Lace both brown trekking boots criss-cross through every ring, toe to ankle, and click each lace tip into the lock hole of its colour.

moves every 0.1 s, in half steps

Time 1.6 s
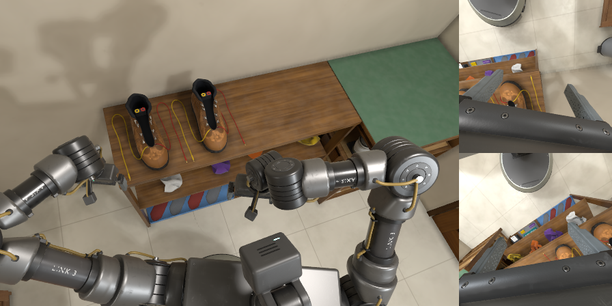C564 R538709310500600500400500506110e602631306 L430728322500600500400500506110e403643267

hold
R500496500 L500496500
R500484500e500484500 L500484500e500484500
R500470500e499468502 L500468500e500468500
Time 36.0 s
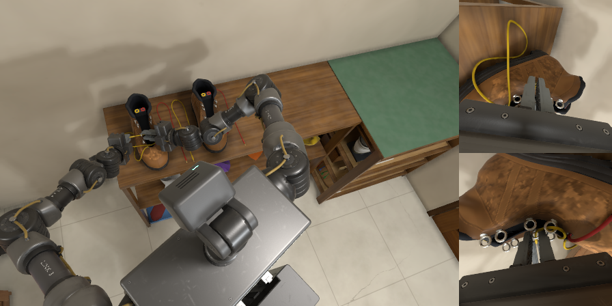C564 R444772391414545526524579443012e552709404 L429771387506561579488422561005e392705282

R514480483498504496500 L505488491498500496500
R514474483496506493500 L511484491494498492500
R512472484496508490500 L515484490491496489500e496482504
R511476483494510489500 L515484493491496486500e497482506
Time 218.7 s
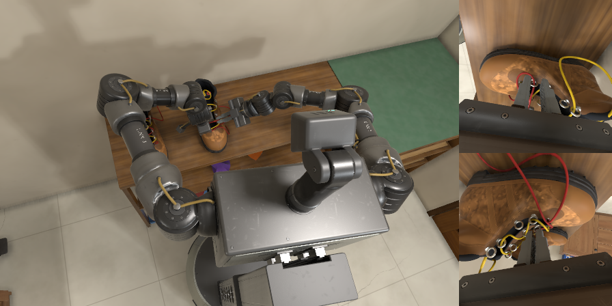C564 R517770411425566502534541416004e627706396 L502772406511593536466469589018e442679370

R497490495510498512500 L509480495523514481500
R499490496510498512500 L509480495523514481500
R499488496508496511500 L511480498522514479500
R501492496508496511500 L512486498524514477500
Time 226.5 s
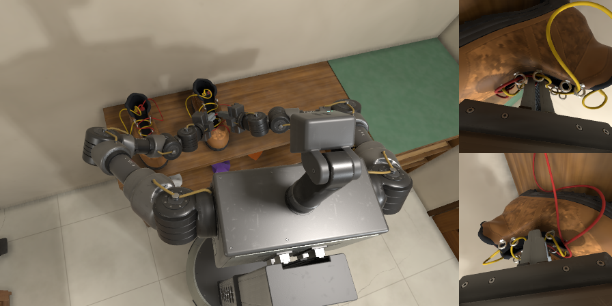C564 R518772421437557554523579443000e627718391 L512773419543544579477421557005e427712348

R502500502500500500500 L500500500500500500508
hold
L499502504
hold
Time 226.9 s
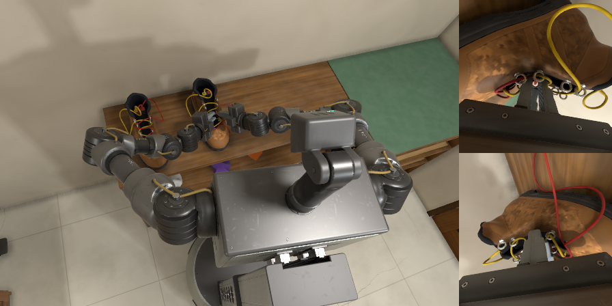C564 R519772421438557554523579443000e628718391 L512773419543544579478421557013e427712347

hold
hold
hold
hold
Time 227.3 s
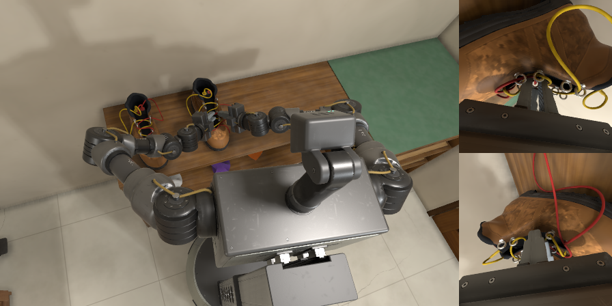C564 R519772421438557554523579443000e627718391 L512773419543545579477421557013e427712347

L500500500
hold
hold
hold
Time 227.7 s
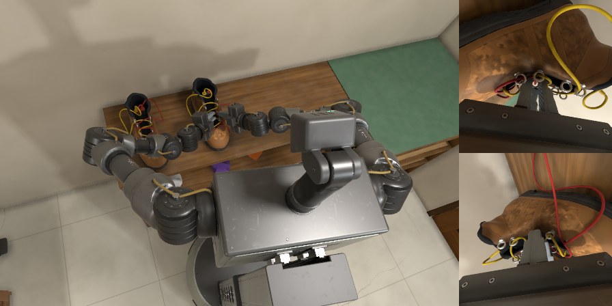C564 R519772421438557554523579443000e627718391 L512773419543544579477421557013e427712347

hold
hold
hold
hold
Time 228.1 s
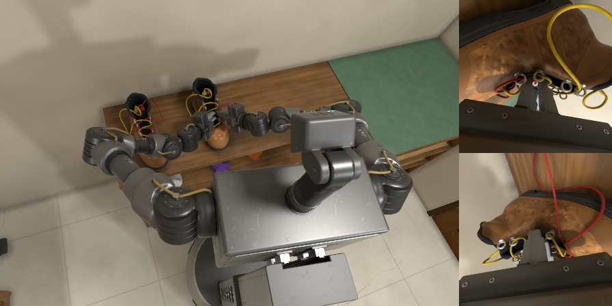C564 R519772421438557554523579443000e627718391 L512773419543544579477421557013e427712347

hold
hold
hold
hold
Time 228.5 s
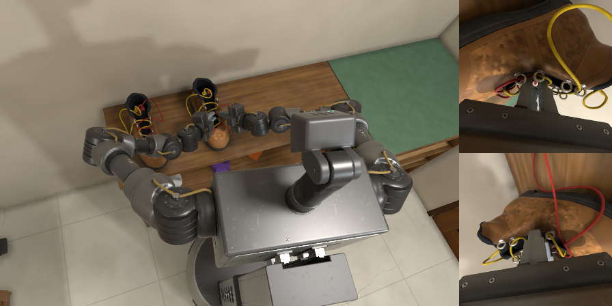C564 R519772421438557554523579443000e627718391 L512773419543544579477421557013e427712347

hold
R504498499500500500514 L502502502500496498500
R509496497 L501504504500492498500
R514496504 L503504509500490498500
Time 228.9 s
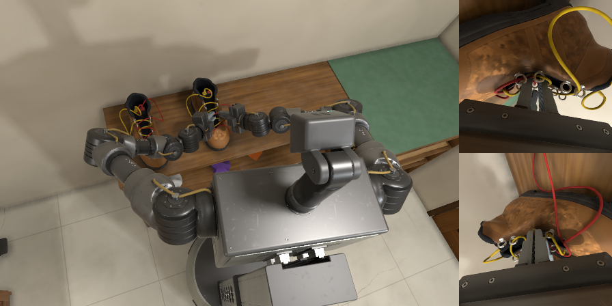C564 R520771420437557554523579443009e628718391 L512773419541544580475421556012e428713347

R515500510 L503506509500490498500
R511502510 L502506511501490496500
L502506511503490496500
L503508509502492498500
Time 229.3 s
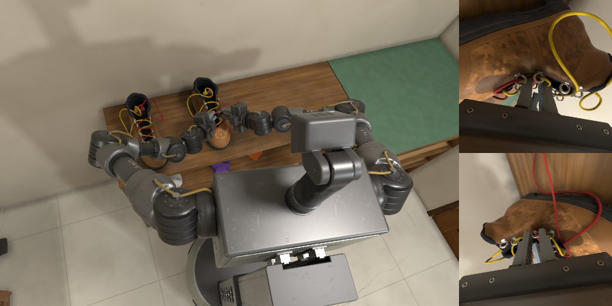C564 R521771422438557554523579443014e630718391 L512773420536542583469421553012e430716347

L501508508500494498494
L501508506500498500494
L501508506500498500494
hold
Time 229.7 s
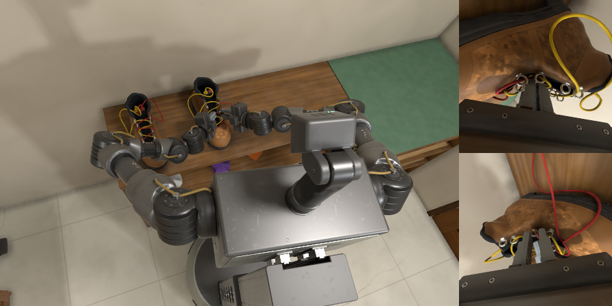C564 R521771422438557554523579443014e630718391 L513774421535542584468421553003e431717347

L499504504500500500495
hold
hold
hold
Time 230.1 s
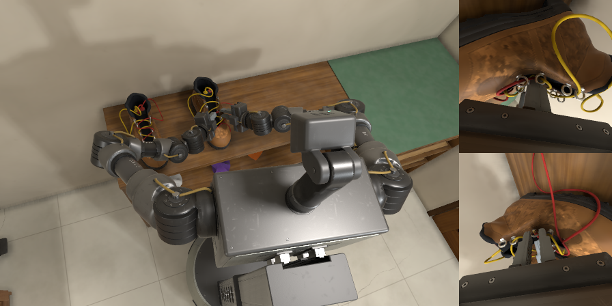C564 R521771422438557554523579443014e630718391 L513774421535542584468421553000e431718348

hold
hold
hold
hold
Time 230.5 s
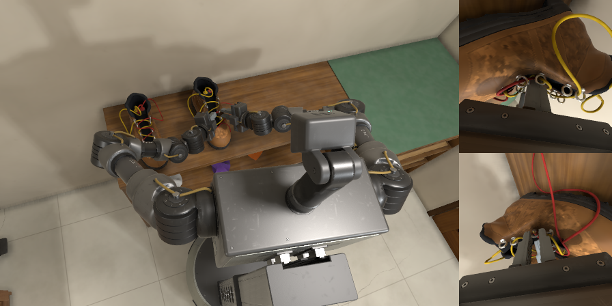C564 R521771422438557554523579443014e630718391 L513774421535542584468421553000e431718348

hold
hold
hold
hold
hold
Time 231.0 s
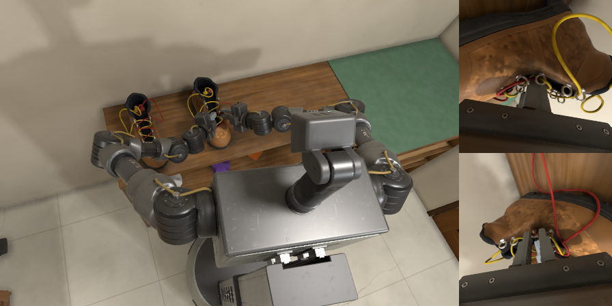C564 R521771422438557554523579443014e630718391 L513774421535542584468421553000e431718348

R501502506504500490500
R500502510509500481500
R500500514512502478500
R500502514509502479500
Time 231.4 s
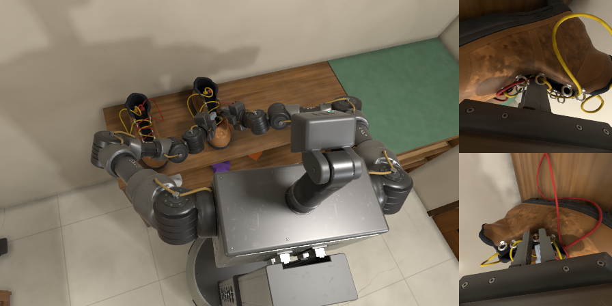C564 R522772424445561558532579448014e627716393 L513774421535542584468421553000e431718348

R496504512506500487500
R495508507
R495508505
hold
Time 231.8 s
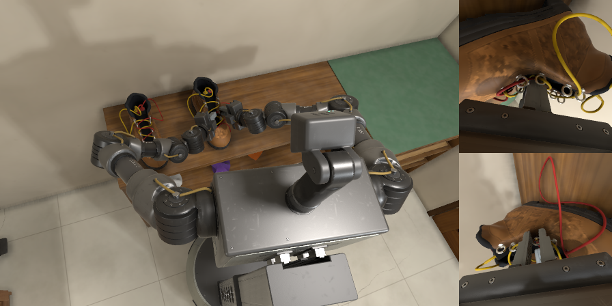C564 R521773426448562559535579449014e623715393 L513774421535542584468421553000e431718348

R498502502
R498500500500500500486
hold
R500500500
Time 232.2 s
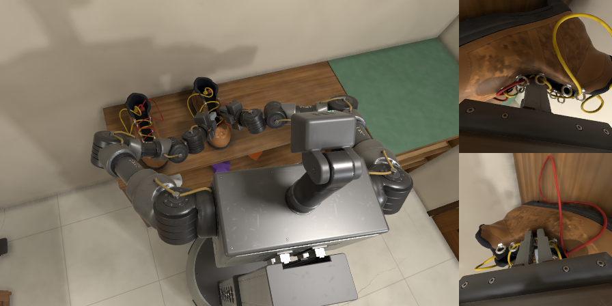C564 R520773426447562559535579449004e623715393 L513774421535542584468421553000e431718348

hold
hold
hold
hold
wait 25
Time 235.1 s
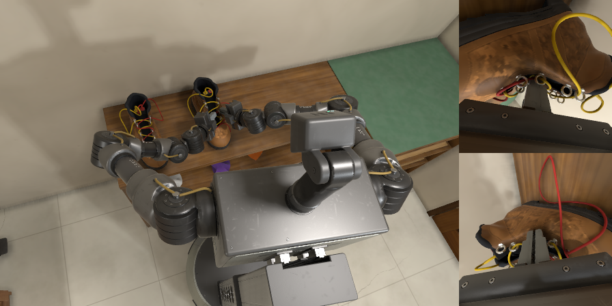C564 R520773426447562559535579449003e623715393 L513774421535542584468421553000e431718348

L498502500500498500510
hold
L498502500500500500500
hold
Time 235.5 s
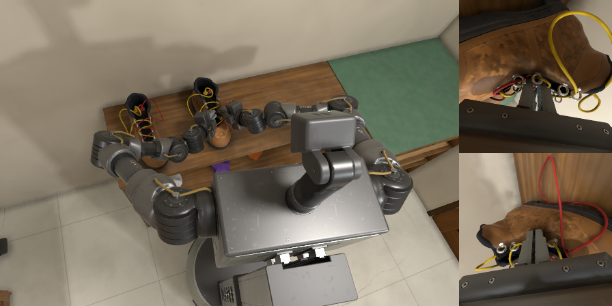C564 R521773426447562559535579449003e623715393 L513773422535542584468421552009e431717348

L501508496498500500504
R500500500497498504500 L501506494
R500500502492496511500 L503504492
R500500502489492517500 L506500491
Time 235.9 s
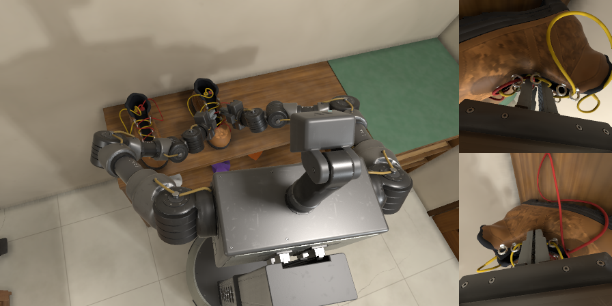C564 R520773426443561555533578447003e625716393 L513773422534542584467421553012e431717348

R500500502491492519500e527500496 L508496489
R504500503491488519500 L506496489
R507498505491482519500 L503498494
R511500506491480517500
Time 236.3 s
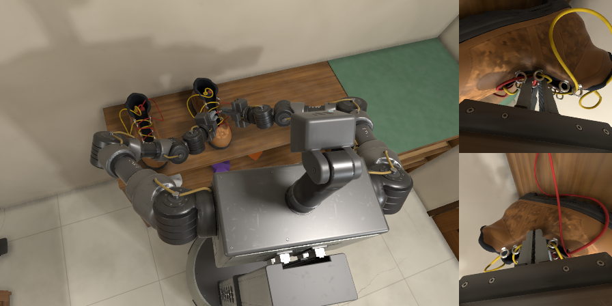C564 R521773426430556544528579445003e631715392 L513772420535542584467422553013e431717347

R513500506494480515500
R515498506497484508500
R517496509500490500500
R517496511503492494500
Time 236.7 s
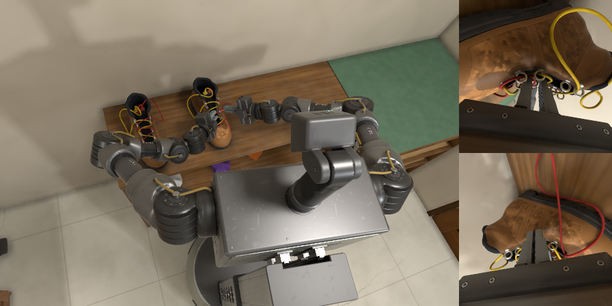C564 R525773428424554536530579446003e636714392 L514772420535542584467422553013e431717347

R520496511503494492500
R526494516504494490500
R528492517504494490500
R522494512503496494500 L501496496500500502500
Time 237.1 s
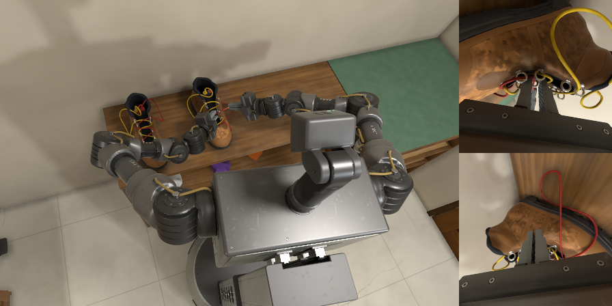C564 R530772431426558534538578450003e639710393 L514772420535542584467422553013e431717347

R516492503 L504492488500500502505
R507490493496500499500 L507484483498498502500
R500488486492502501500 L509478483491496503500
R497486483488502502500 L509472483489494504500e497472518
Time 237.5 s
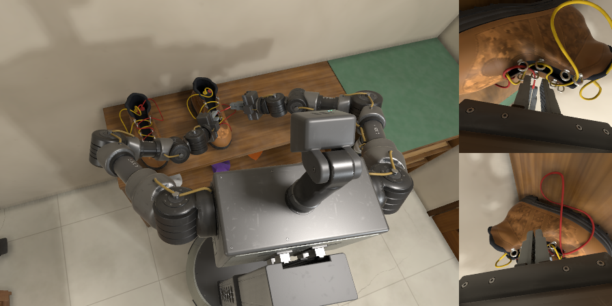C564 R531770430426558533538577448003e641708393 L515769417533545583468423555018e430716348

R497486481486502502500 L511474483487494504500
R496484485486502502500 L516478490485494504500
R494486487486502502500e497484508 L518484503483492505500
R492490487486502502500 L521488509481492505500
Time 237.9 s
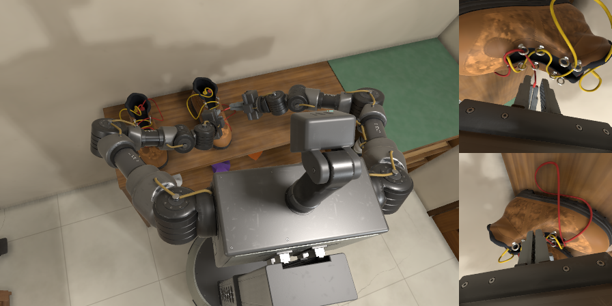C564 R530767427426561528536571440003e641705394 L518765415527555579467428561018e432709353

R492490487486504502500 L520486511481492507500
R495492491488502502500 L511490510485492506500
hold
L500500498
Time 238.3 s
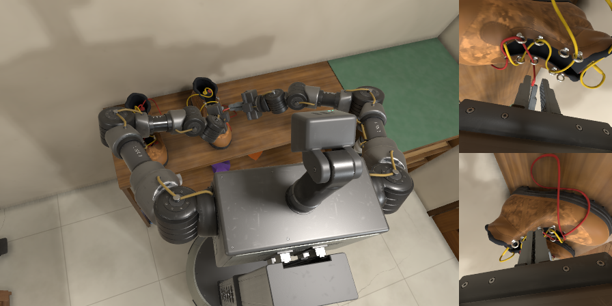C564 R529766425425562524534566433003e640704395 L521762418522563575466433566018e437705360

hold
hold
L500502500
hold
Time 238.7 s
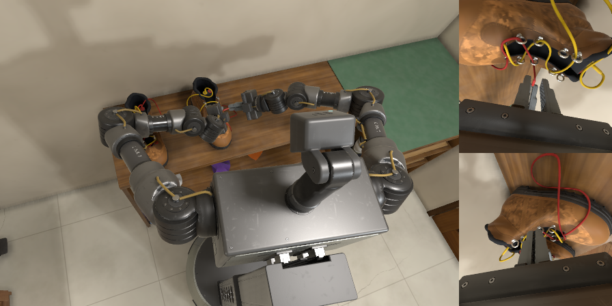C564 R529766425425562524534567434003e640704395 L520762417522563575466433566018e437705360

hold
R502498498
hold
hold
L502500500
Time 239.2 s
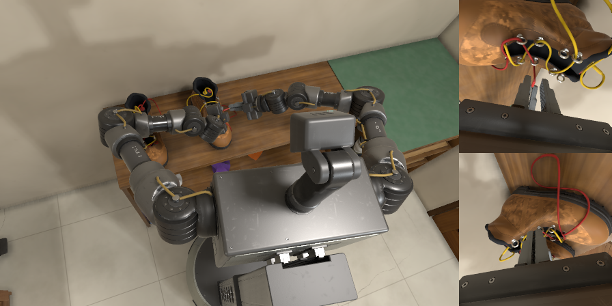C564 R529766425425562524534567434003e640704395 L520763417522563575466433566018e437705360

L505508509498498500500
L508514515498496502500
L508514515
L504508511500498500500
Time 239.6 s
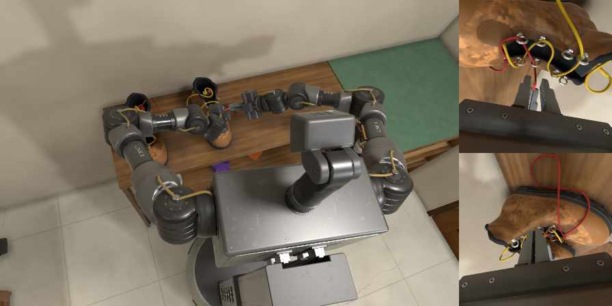C564 R529766425425562524534567434003e640704395 L522765420520564574466434566018e440706362

L501504506
L502502502
hold
hold
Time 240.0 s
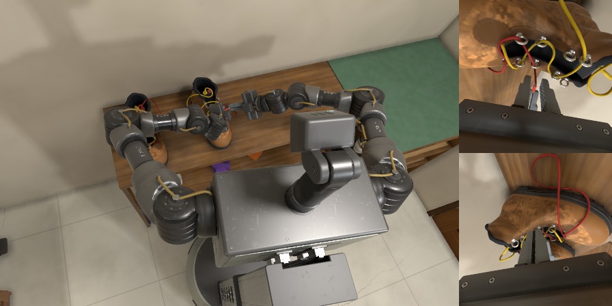C564 R529766425425562524534567434003e640704395 L522766421520564574465434566018e441707362

L500500500500498500482
hold
L500498500500500500500
hold
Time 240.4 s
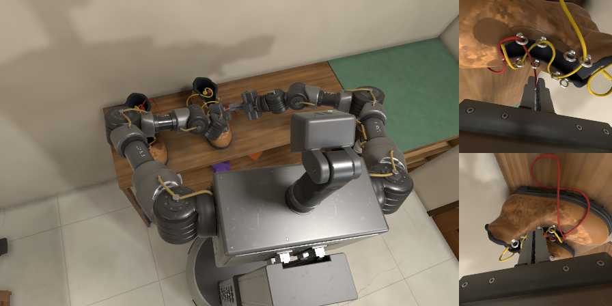C564 R529766425425562524534566434003e640704395 L522766421519564575465434566005e441707362

R500498500500500500511
hold
hold
hold
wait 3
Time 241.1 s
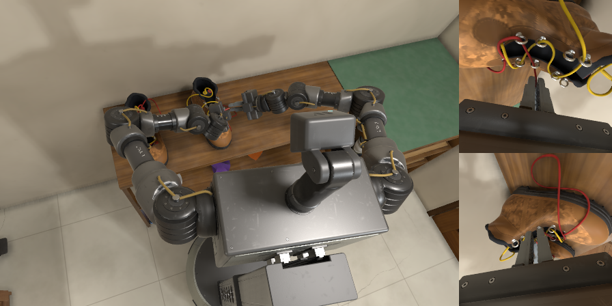C564 R529765425425562524534566434014e640704395 L522766421519564574465434566004e441707362

hold
L498500498
R502500498 L489500492
R504496499502500500500 L476498488e478490488
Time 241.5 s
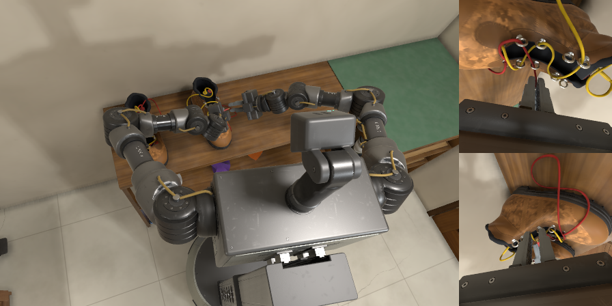C564 R529765425425562524534567434014e640704395 L520766420519564574465434566004e440707361

R497490493506500501500 L460498484504496501500e465490480
R486484488508498501500 L448496484506494501500
R478482484510496500500 L444496483508494501500
R476480486510496500500 L444494485508494499500
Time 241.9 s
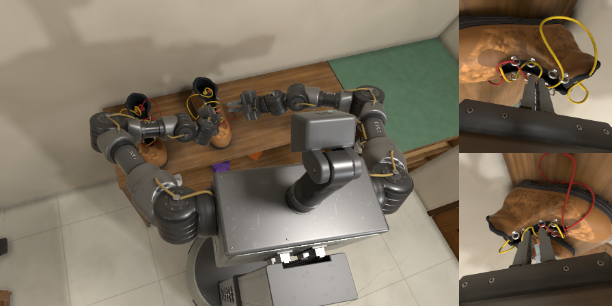C564 R527763423425560526535570438014e640704395 L511765417517561577463431563004e432705356

R478482484510496500500 L444496483508492501500e461496465
R480482485510496500500 L444494485510492502500e465496468
R480482485510496500500 L446494485510492502500e467500466
R478482486510496500500 L447496488508492499500e471502467
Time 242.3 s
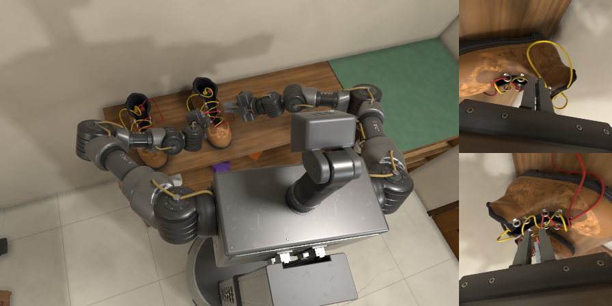C564 R522758419424558528537575445014e637703396 L498764414512556582460427555004e424705348

R475490494510496500500 L468498497e485504479
R474500500510496500500 L489500508504498499500e499506496
R475506504510496500500 L502502514502498498500
R477506506510496502500 L506504515503498496500
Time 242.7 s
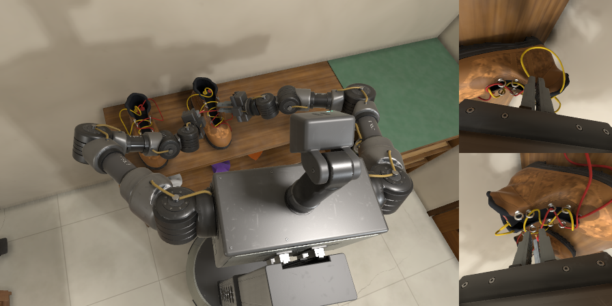C564 R516758420423556531539579452014e633704397 L496764415511554584458426553004e422705346

R477504504510496502500 L506504515
R477504502508498499500 L504504511502500498500
R486500502 L503500507
R494500499502500500500
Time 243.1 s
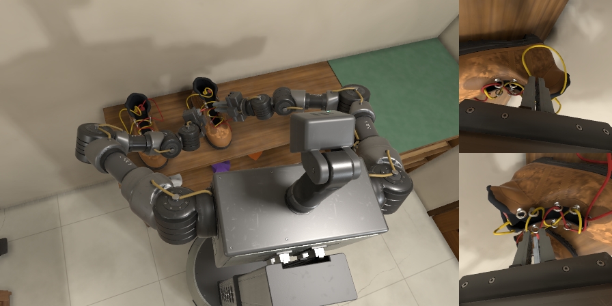C564 R513759420423555532539581456014e629705397 L496765417511553584457426552004e424707347

hold
hold
hold
hold
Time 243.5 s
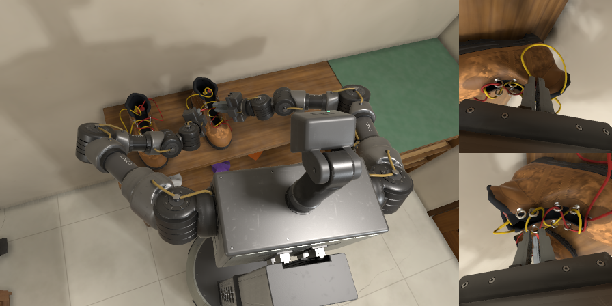C564 R513759420423554532539581457014e629706397 L497765417511553584457426552004e424706347

hold
hold
hold
L504500503500500498500
L506500503500502498500
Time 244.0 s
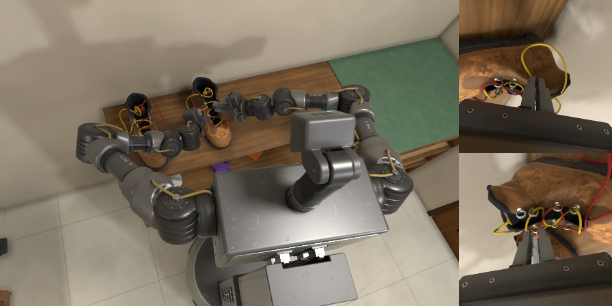C564 R513759420423554532539581457014e629706397 L497765418512552584456426552004e424707347

L506498503500504498500
R500500502 L505498505502504498500
R493508509 L509498507506502501500
R486514514500498500500 L513498508508500503500
